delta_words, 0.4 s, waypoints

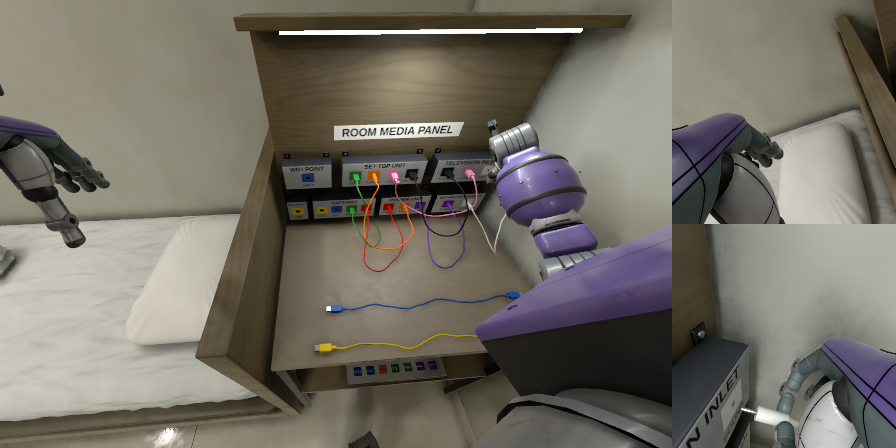R 472 388 549, -1 89 45, 100 -1 3, 0, tips 16 35 106, 22 55 108, 7 45 62, -10 44 56. L -320 189 216, 0 100 0, 45 0 -89, 96, tips 15 12 123, 21 -106 124, 4 -106 125, -13 -107 122. Base. Head -27 46. Camera 1376, 0 72 70, 100 0 0

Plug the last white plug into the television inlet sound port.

R up 1 tipnear 5 cw 4t504512494i499489493m500500500r500500500 L right 0
